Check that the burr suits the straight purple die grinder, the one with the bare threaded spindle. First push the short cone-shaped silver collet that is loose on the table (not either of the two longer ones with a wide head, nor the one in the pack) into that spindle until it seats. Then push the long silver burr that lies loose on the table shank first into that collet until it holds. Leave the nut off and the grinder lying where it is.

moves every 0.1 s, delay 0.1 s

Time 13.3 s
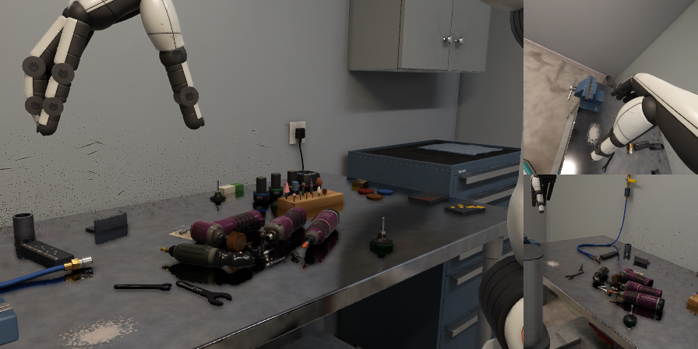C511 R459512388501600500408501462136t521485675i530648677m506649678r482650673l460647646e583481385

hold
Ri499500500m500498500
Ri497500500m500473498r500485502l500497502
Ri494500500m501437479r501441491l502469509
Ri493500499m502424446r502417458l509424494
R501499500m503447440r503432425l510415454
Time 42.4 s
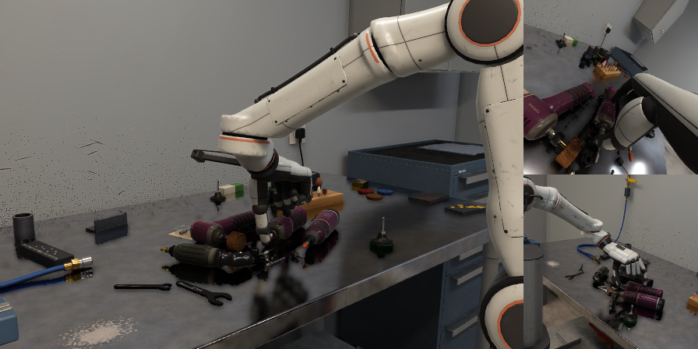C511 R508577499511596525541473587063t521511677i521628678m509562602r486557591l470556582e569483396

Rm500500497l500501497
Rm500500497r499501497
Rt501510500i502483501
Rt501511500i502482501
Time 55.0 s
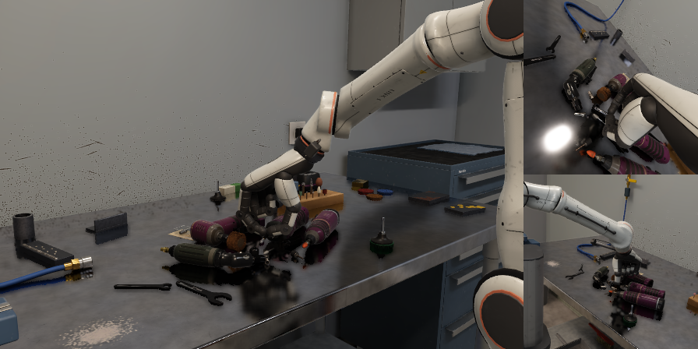C511 R503582488501600499407501537000t525554654i527575656m510564589r486560580l469560572e580481394

R500505500
hold
hold
hold
R501499500
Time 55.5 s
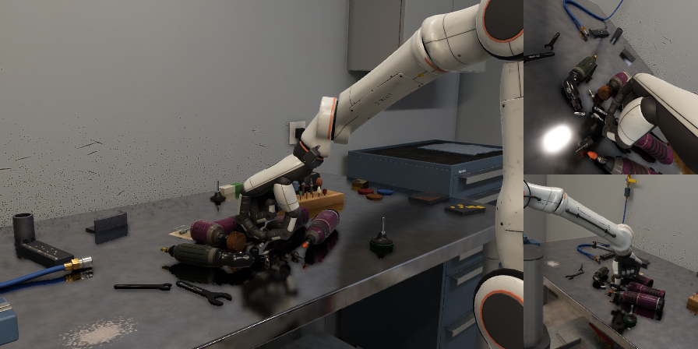C511 R503584488500600500407500537000t525554654i527575656m510564589r486560580l469560572e579481395

R502499501
R502499502500501501500
R501499502
R501499501
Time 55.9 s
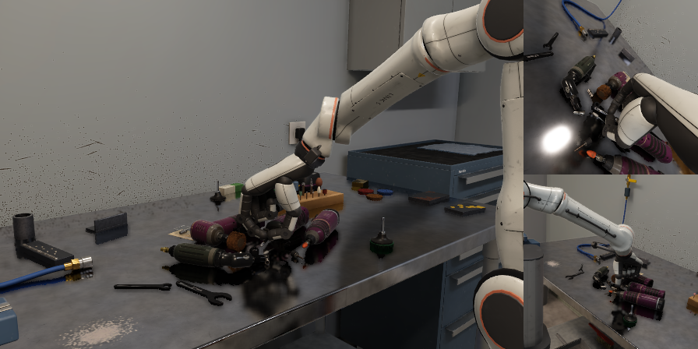C511 R503584489500600500407500538000t525554654i527575656m510564589r486560580l469560572e579481395

R501499501
hold
R500500500
R500501500
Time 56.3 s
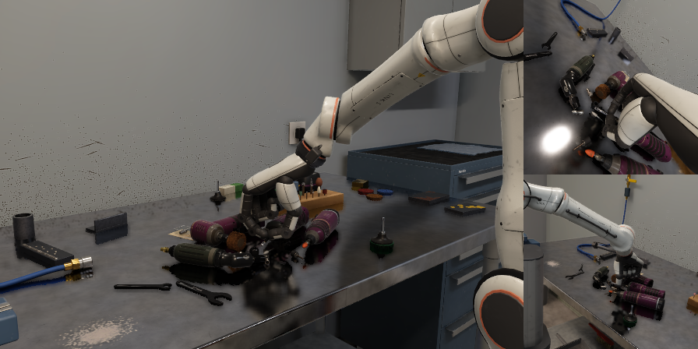C511 R504584490500600500407500538000t525554654i527575656m510564589r486560580l469560572e579482396

hold
R500500500
R500500500
R500501501
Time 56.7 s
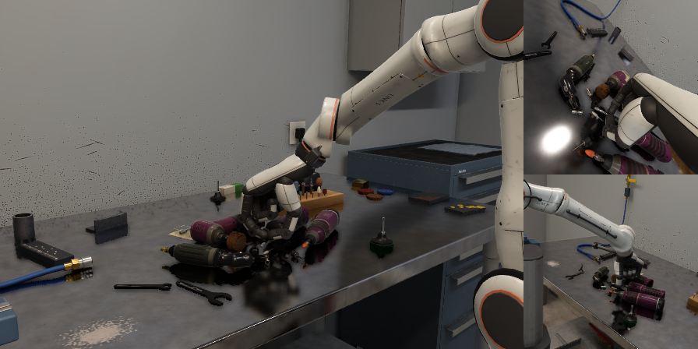C511 R504584490500600500407500538000t525554654i527575656m510564589r486560580l469560572e579482396

R500500501499500500500
R500500501497501501500
R501499502496502502500
R501499501497501502500
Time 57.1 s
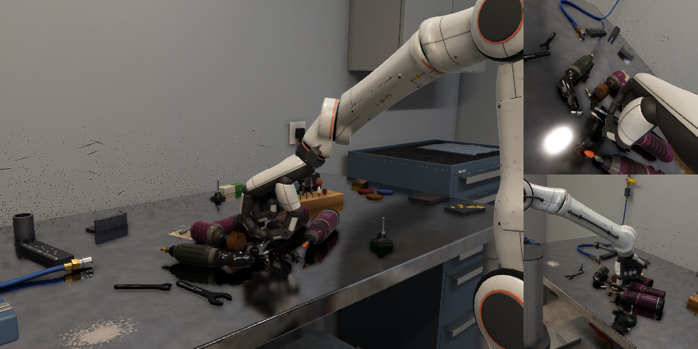C511 R503584490499600497408500539000t525554654i527575656m510564589r486560580l469560572e578482397

hold
hold
R501499500498501500500
R501499502496501501500
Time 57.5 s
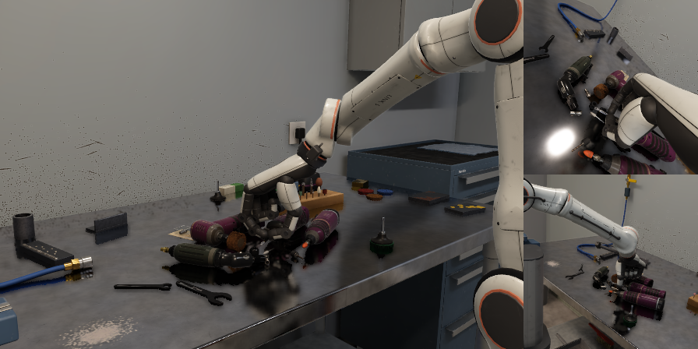C511 R504584490497600495408500539000t525554654i527575656m510564589r486560580l469560572e578482398

R501499503496501502500
R502498503496502502500
R502498502496502502500
R502499502496501502500
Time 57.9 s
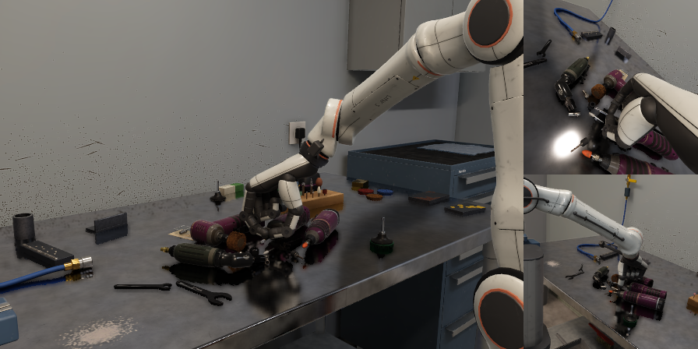C511 R504584491495599488409500542000t525554654i527575656m510564589r486560580l469560572e578482401

hold
R500499500
hold
hold
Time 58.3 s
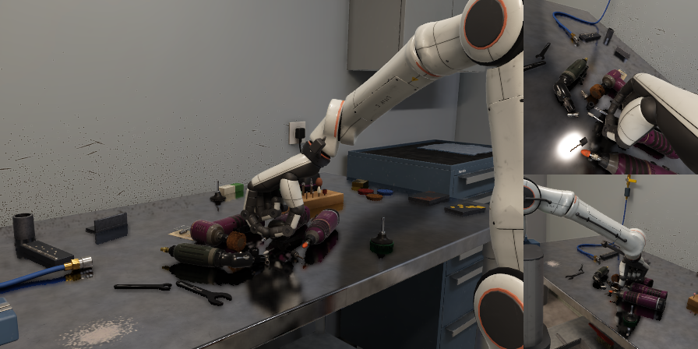C511 R504584492493599486409500542000t525554654i527575656m510564589r486560580l469560572e577483403

hold
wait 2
R500499498
hold
hold
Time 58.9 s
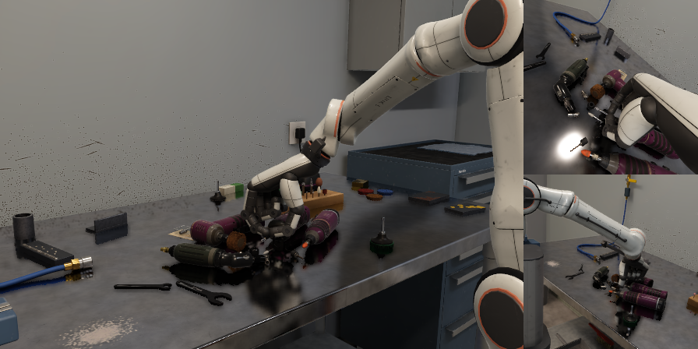C511 R504584492493599486409500542000t525554654i527575656m510564589r486560580l469560572e577483403

hold
R499500497504499498500
R498500495508497496500
R498500495510496496500
R499500495510496496500
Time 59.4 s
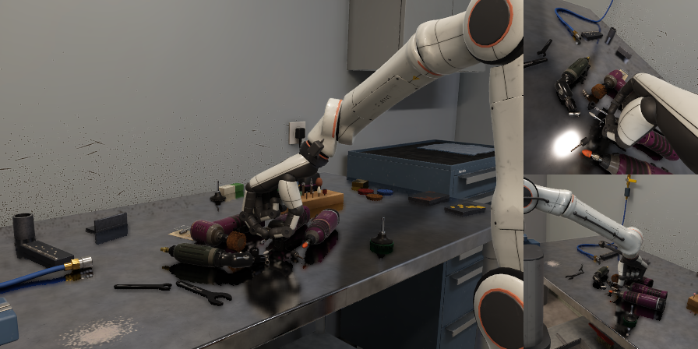C511 R504584491496600491408500540000t525554654i527575656m510564589r486560580l469560572e578482400

R500500497506497498500
hold
R500499500
hold
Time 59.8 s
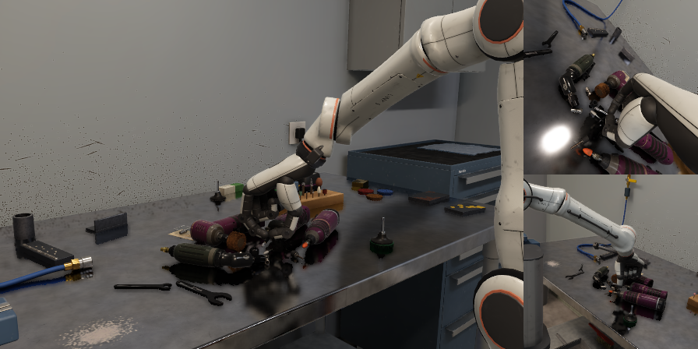C511 R504584491500600500407500536000t525554654i527575656m510564589r486560580l469560572e579482397

hold
hold
R501500500501500499500
R502500501501501499500
R502500501501502499500
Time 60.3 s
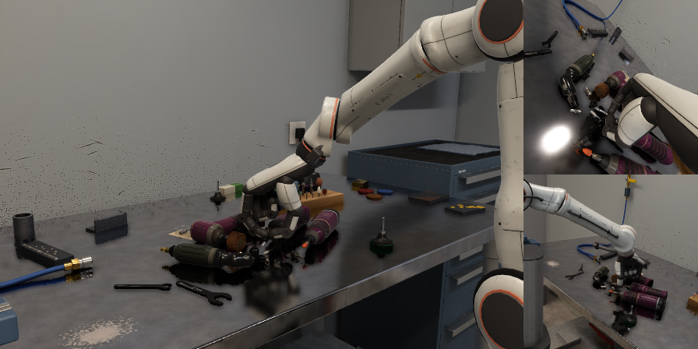C511 R504584491500600500407500536000t525554654i527575656m510564589r486560580l469560572e579482397

R502500501
R501500501501500500500
R501500501501500500500
hold
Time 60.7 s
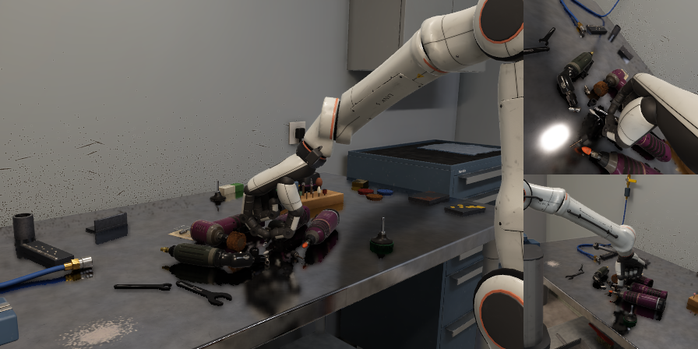C511 R505584492501600501407500538000t525554654i527575656m510564589r486560580l469560572e579482397

R500500500
hold
R500501500
R500501500
R500501501
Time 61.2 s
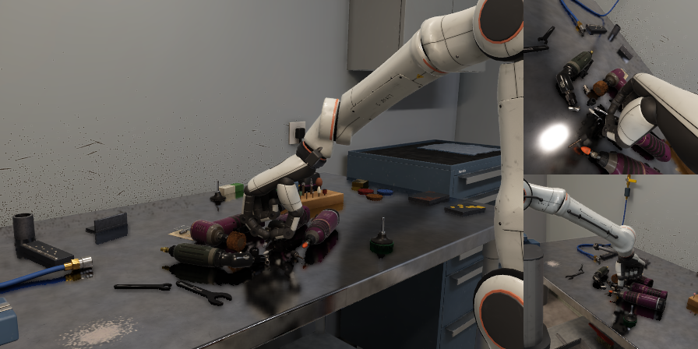C511 R505585492501600502407500538000t525554654i527575656m510564589r486560580l469560572e579482397

hold
hold
R500499501497501501500
R501499501495502502500
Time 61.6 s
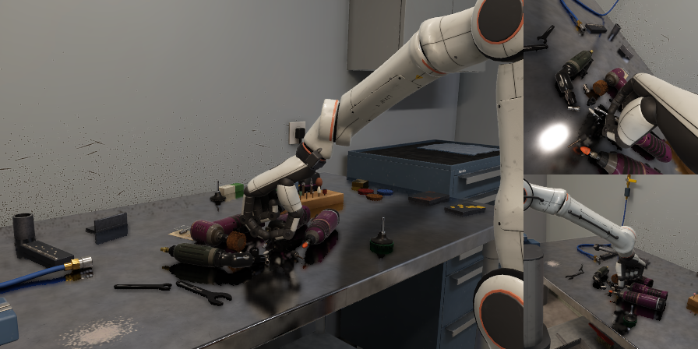C511 R505585492501600502407500538000t525554654i527575656m510564589r486560580l469560572e579482397

R501499501
hold
hold
hold
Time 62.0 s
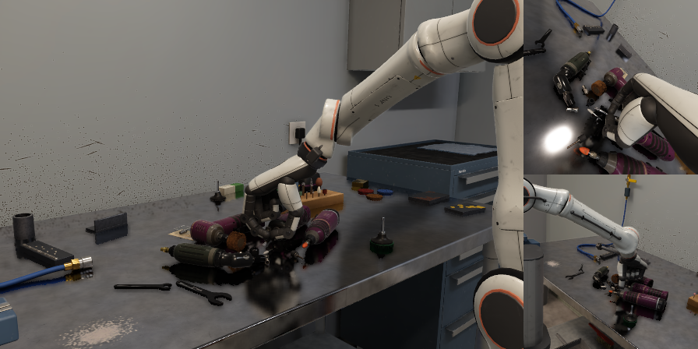C511 R505585493499600497408500539000t525554654i527575656m510564589r486560580l469560572e578482399

R500499500498501501500
R501499500496502502500
R501500501496502502500
R501499501496501502500
R501499501496501502500
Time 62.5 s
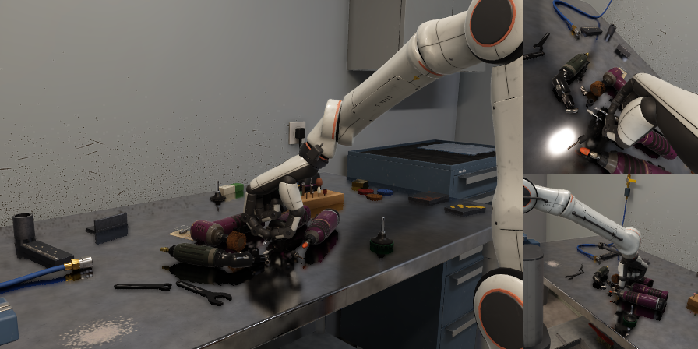C511 R505585493497600493409500541000t525554654i527575656m510564589r486560580l469560572e578482400

R501499501497501501500
hold
R500499500
hold
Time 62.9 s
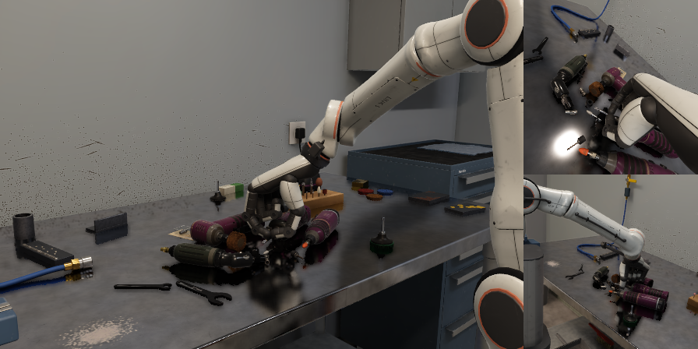C511 R505585493495599489409500542000t525554654i527575656m510564589r486560580l469560572e577483402

hold
R500499499
R500498499
R501498500
hold
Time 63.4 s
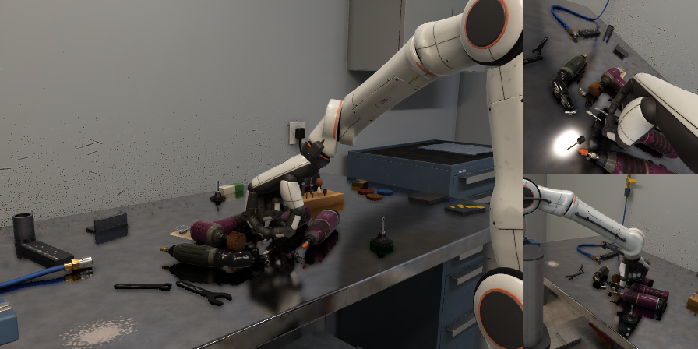C511 R505585493495599489409500542000t525554654i527575656m510564589r486560580l469560572e577483402

R501499501
hold
hold
hold
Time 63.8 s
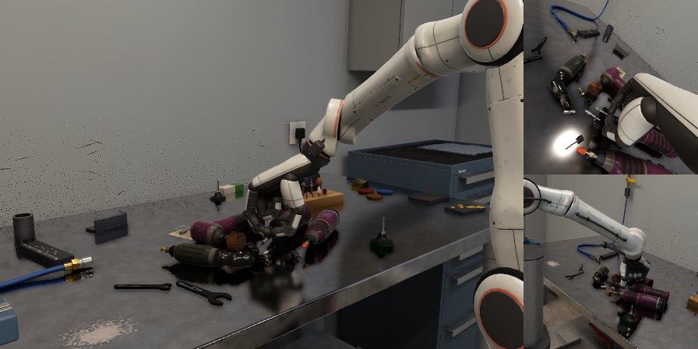C511 R505584494495599489409500542000t525554654i527575656m510564589r486560580l469560572e577483403

R500500498
R499501498
hold
hold
hold
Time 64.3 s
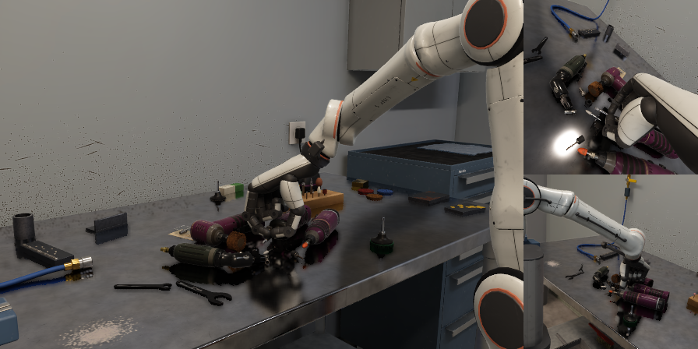C511 R505585494495599489409500542000t525554654i527575656m510564589r486560580l469560572e577483403

R501498499499501501500
R501498500
hold
hold
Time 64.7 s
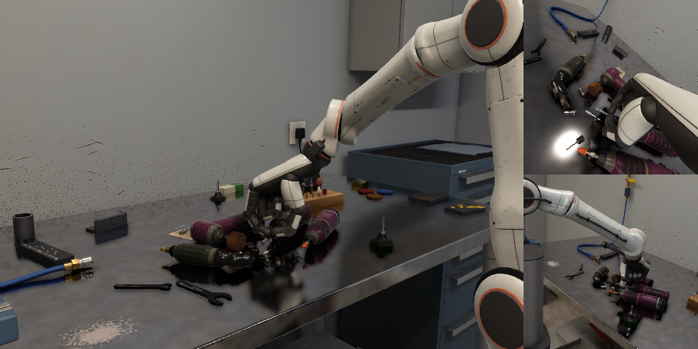C511 R505584494494599488410500543000t525554654i527575656m510564589r486560580l469560572e577483403

R500499500
hold
R501499500
hold
